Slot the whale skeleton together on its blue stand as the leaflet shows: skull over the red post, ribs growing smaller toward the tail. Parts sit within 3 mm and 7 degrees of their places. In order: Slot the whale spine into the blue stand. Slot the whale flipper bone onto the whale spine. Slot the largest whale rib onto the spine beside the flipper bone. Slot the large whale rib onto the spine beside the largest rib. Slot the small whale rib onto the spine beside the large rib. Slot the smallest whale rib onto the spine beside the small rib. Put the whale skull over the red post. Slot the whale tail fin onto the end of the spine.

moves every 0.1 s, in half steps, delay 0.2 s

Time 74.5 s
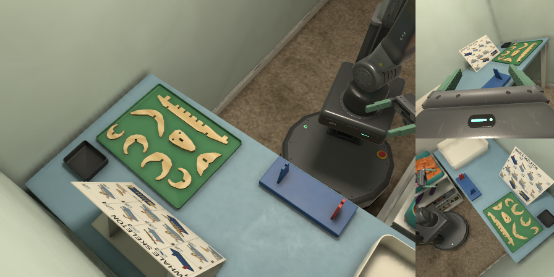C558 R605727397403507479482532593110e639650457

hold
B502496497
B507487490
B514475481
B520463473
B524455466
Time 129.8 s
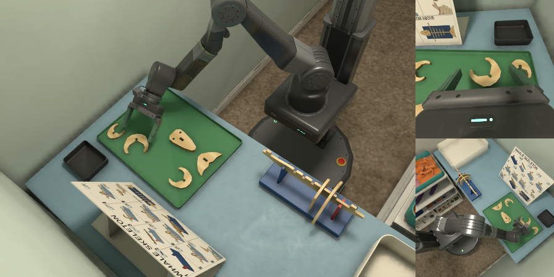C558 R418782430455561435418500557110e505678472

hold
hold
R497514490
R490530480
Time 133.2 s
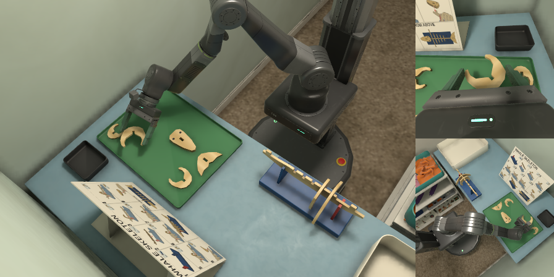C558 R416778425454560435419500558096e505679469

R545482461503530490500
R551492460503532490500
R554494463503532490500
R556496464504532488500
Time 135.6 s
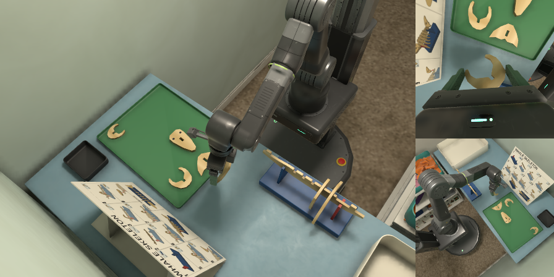C558 R494760381494600500534502594096e555658439

R563476471504520471500
R562474473504520471500
R562474473504520471500
R562476476504518471500
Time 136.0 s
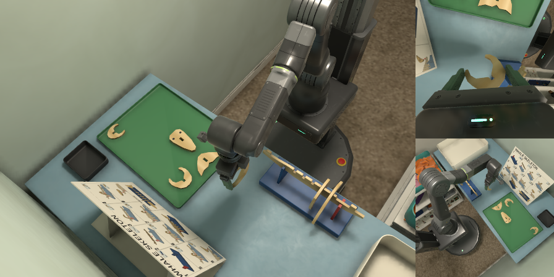C558 R508755374516599502547490588096e555659437

R564476477504518471500
R564478480504520471500
R566480481505518469500
R568482485505518469500
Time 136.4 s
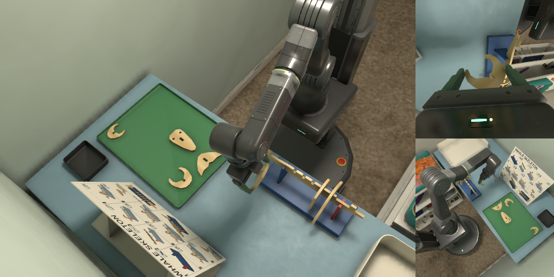C558 R523750369537593502555476580096e556660434

R570484489507518470500
R575488495507516470500
R579494500508516469500
R585502512511514468500
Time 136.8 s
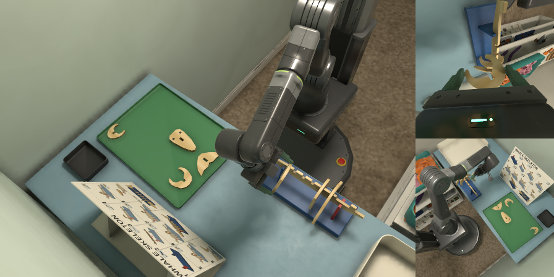C558 R539746366558582501558459571096e557660433

R587512523511512471500
R573530525509510477500
R550550524506506485500
R525568513503504492500
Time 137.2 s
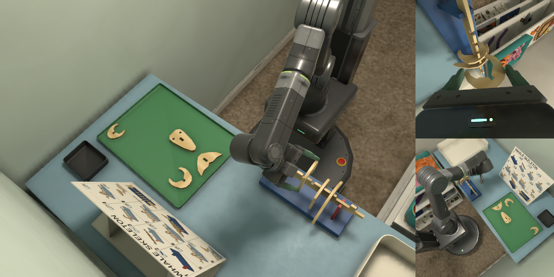C558 R558748368574567500553441561096e559659434

R506576505
R499566502
R498546503
R500522503
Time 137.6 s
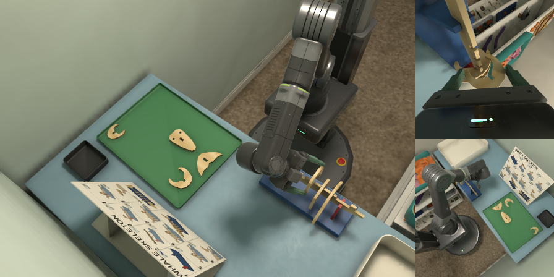C558 R563763371578562500551437559096e557662429

hold
hold
hold
hold
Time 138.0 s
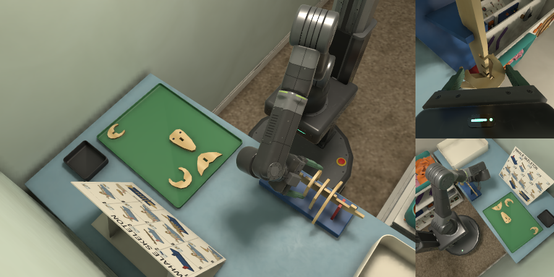C558 R563767371578563500551437559096e556664426

hold
R498500503
hold
R499498504
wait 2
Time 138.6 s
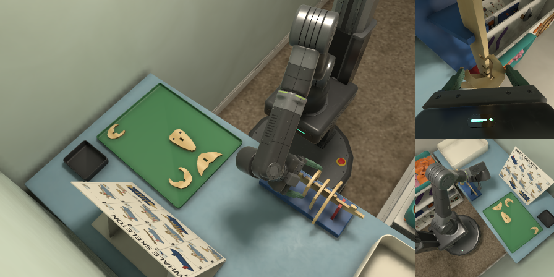C558 R562767371578563500551437559096e555664426

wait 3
R503510500498500499500
R504522501
R504526501498500499500
R502524501
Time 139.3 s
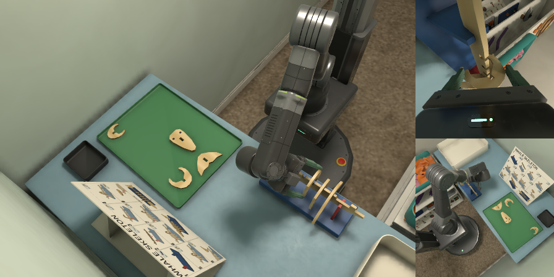C558 R562768371578563499551437559096e555665425

R499522502
R500518503
R500510503
hold
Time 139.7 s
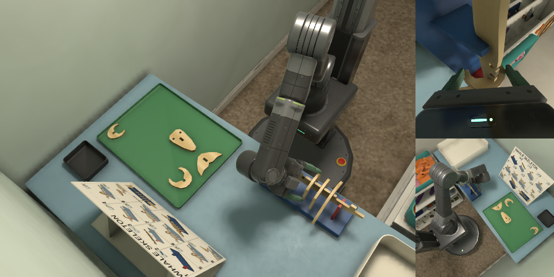C558 R563773371578562499551437559096e554667422

hold
R500500500500500500514
hold
hold
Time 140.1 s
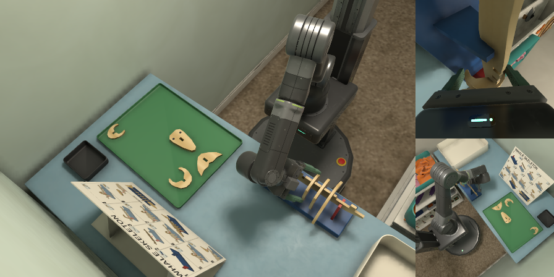C558 R563775371578562499551437559096e553667421

R500498503
hold
hold
hold
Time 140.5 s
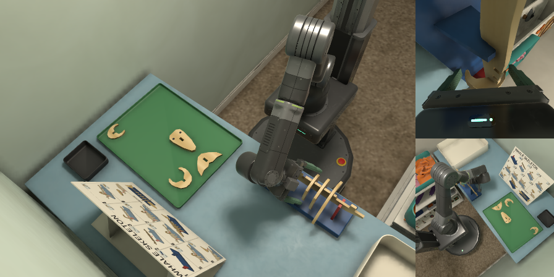C558 R563775371578562499550437559110e553668421

R489482502
R476464502
R465452504500500503500
R458452507503498507500
R451460514508496516500
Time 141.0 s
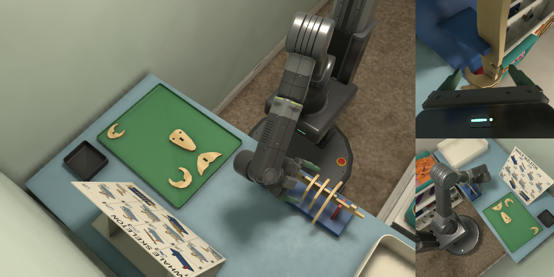C558 R561773371578562499551437559110e553666423

R444470519511494525500
R440480521514492532500
R439488520515492533500
R437494519515494533500
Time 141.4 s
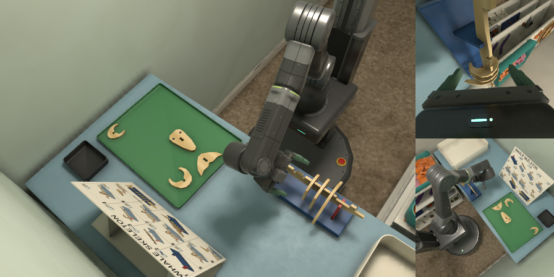C558 R549763373570571505556441557110e554663429

R436496518517494534500
R435500515517492534500
R435502515517490534500
R432506515518490533500
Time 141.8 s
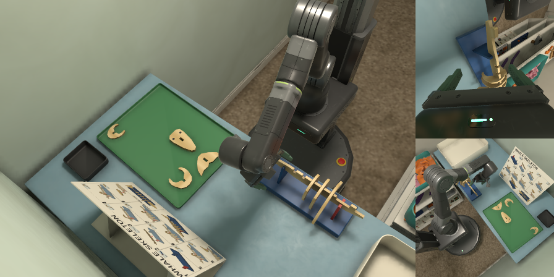C558 R535761377550585517568450554110e555662430

R431510514517490532500
R429514513517490532500
R429514513517490534500
R427514512517490534500
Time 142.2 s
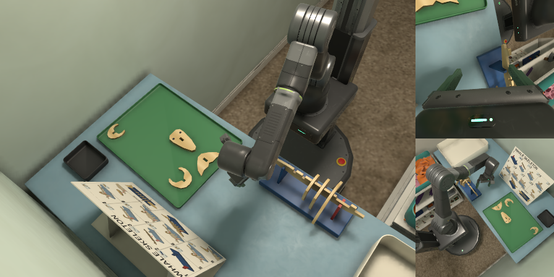C558 R519762380526591531575461553110e554664426

R426514511518490533500
R424516509518490533500
R423518508518490533500
R421518510518490533500
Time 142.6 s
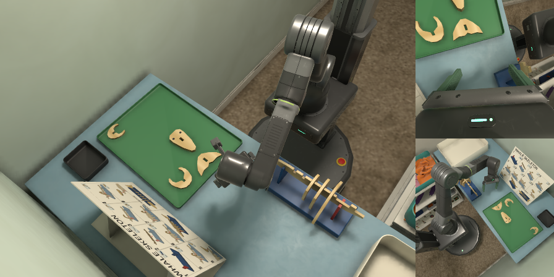C558 R503765382501590544580473554110e552668420

R421518510518488533500
R420518509517488532500
R420520509517488532500
R420522509518488533500
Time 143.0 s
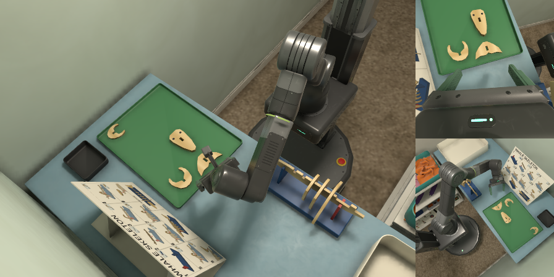C558 R485769384476580555581485557110e547675414

R423526511517488532500
R435530512514488525500
R449534513510490520500
R468536514506494512500
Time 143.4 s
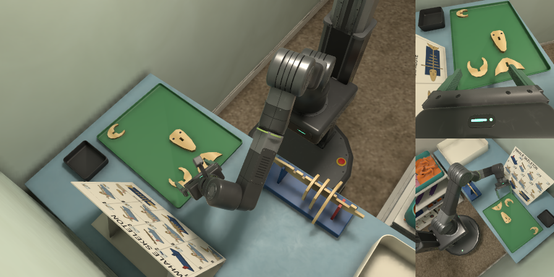C558 R468773385454564562578496562110e541683407

R485532511502498504500
R495518506
hold
hold
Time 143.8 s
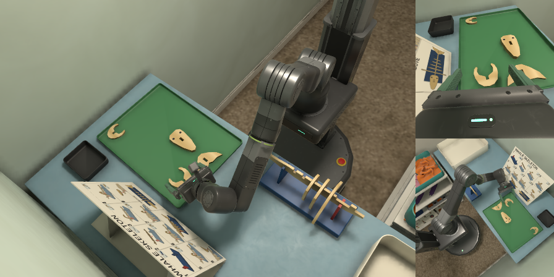C558 R460781388446556563576500565110e536689404

R495516511500500500483
R486532519
R485538521
R491536516
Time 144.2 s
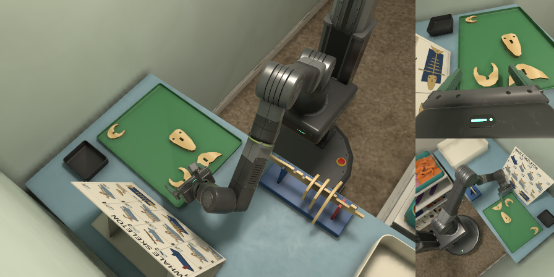C558 R459782388446556563576500565110e535690404

R496528509
R498522503
R500512500
R502502501
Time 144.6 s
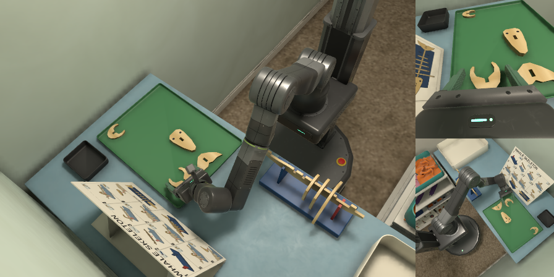C558 R457791392446556563576500565093e531694403

hold
hold
R502498501500500500470
hold
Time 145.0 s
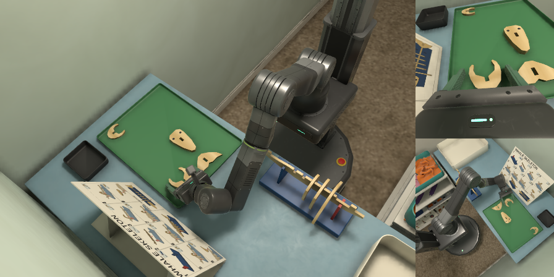C558 R457793392446556563576500565093e531695402

hold
hold
hold
hold
R499496502
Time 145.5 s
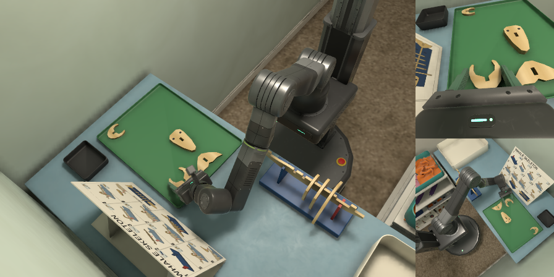C558 R457792392446556563576500565075e531695402

R499482502
R502468501
R502466501
R502470501
R500482503
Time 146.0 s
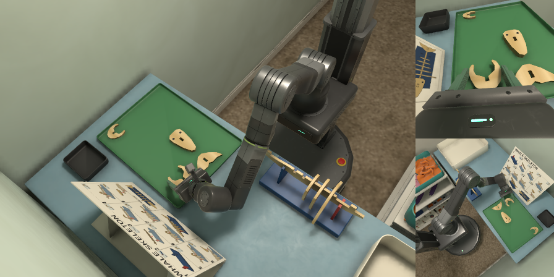C558 R457788392446556563576500565075e531692404

R500492503
hold
hold
R510482500497500498500
R521464498493500493500
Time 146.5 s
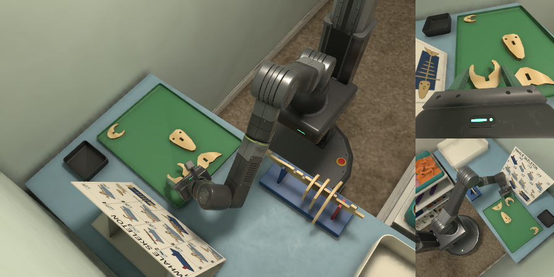C558 R456785392446556563576500565075e532690405

R545456496487502483500
R566454494482502477500
R577454492480502473500
R579458493478502472500
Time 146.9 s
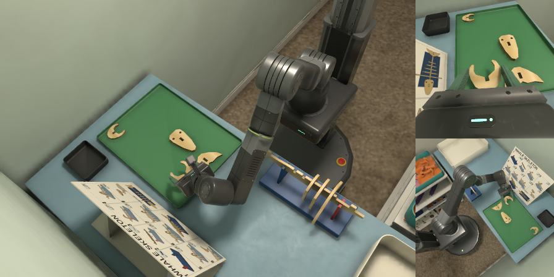C558 R461779391450563560576498565075e537684409

R582462493477502471500
R582462493477502471500
R582462493478502469500
R585464492478502469500
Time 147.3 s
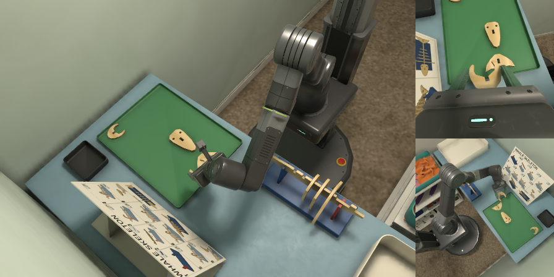C558 R479770389465580548576494565075e548671419

R585464492477502471500
R583462494477502471500
R583462494477500471500
R585464492477500471500
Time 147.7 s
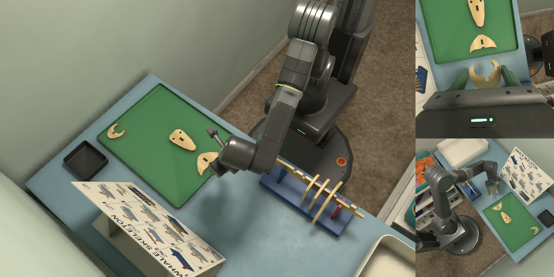C558 R497762387485593533574489566075e556662430

R585464492477502471500
R583466494477502471500
R583466494477500471500
R582468493477500471500
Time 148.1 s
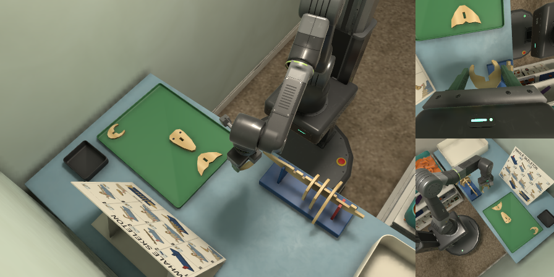C558 R516754385505599516572485568075e563655442

R581474490477500471500
R581480490477500471500
R578490487477500471500
R575506485478500472500
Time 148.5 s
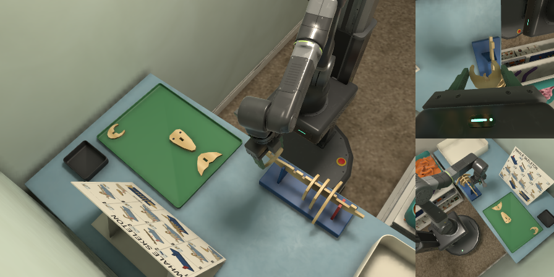C558 R534747383526596499568482571075e568652453

R567536479480500473500
R558562475480502476500
R538574478486502482500
R518572486491502491500
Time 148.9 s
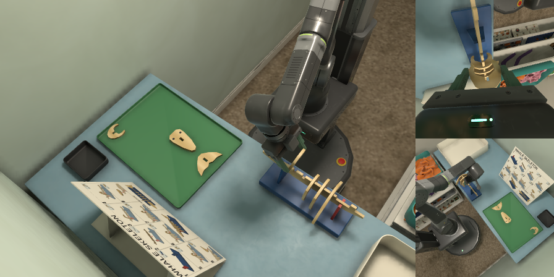C558 R551749380545588483564481574075e570651456

R506558495
R503538500498500499500
R502518501
R499506502
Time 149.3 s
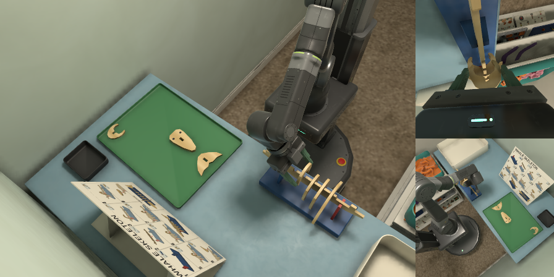C558 R556764376552582477563481575075e566654447

hold
hold
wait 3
R502510501
R504524501
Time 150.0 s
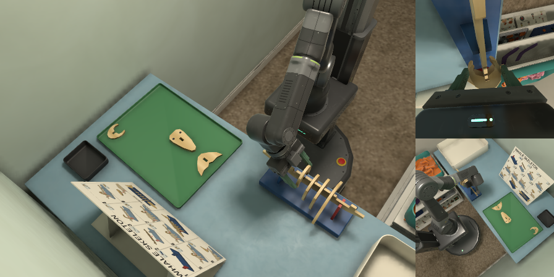C558 R556767376553582476563481575075e565654445

R503528500
R502524501
R500520503
R499518502
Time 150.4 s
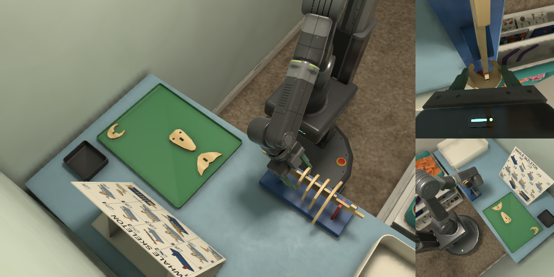C558 R557770376553582477563481575075e564655442

R499510502
hold
R502500501
hold
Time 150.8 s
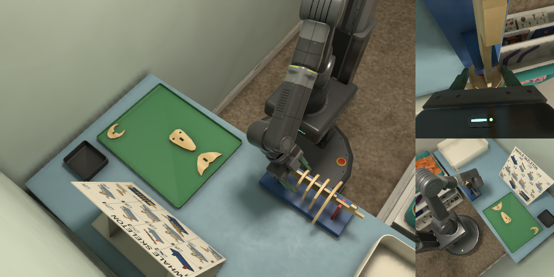C558 R556775376553582476563481575075e562656440

R502500501499500502514
R502500501499500502513
R502500501500500500500
hold
R499498502
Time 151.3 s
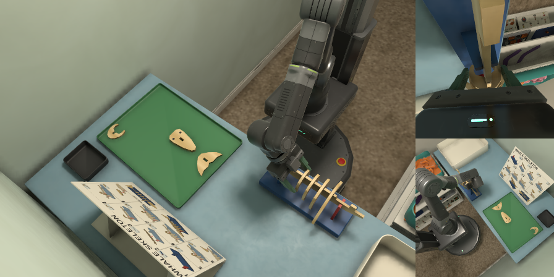C558 R557775376552582476563482575078e563656440

hold
hold
hold
hold
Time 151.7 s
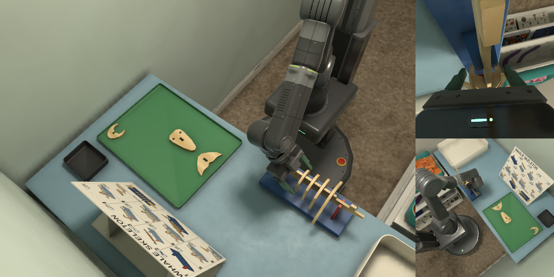C558 R557775376552582476563481575088e563656440

hold
R494482505
R484462508
R479450512
R475444511
R453444510504500505500
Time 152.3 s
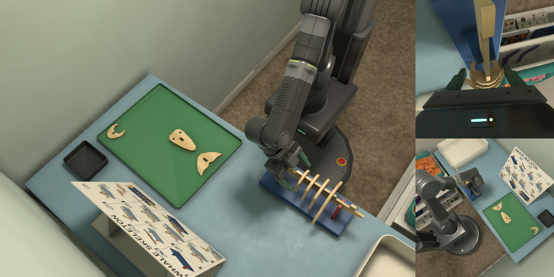C558 R555771377552582476563482575088e563655443

R431448510507502510500
R414454510509502514500
R406460511511502515500
R401472515513502517500
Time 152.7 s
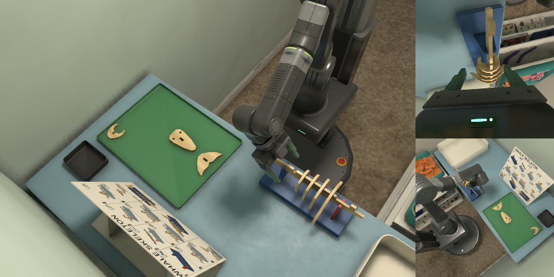C558 R542757379548585478565482574088e564653449

R397482519513500519500
R395492525515500521500
R396500531515500521500
R397508534516500522500
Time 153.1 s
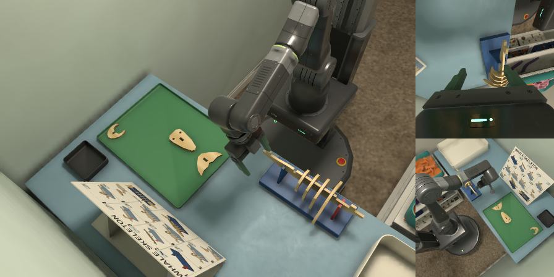C558 R522752382537592486568484572088e559654448

R398512535515500523500
R399516538515498523500
R399516541516498522500
R399518541516500522500
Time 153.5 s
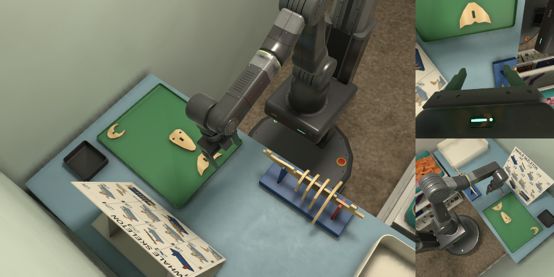C558 R496753390520598498570487570088e552657444

R401520542516500522500
R402520543516498522500
R401518542518498523500
R401518542518498523500
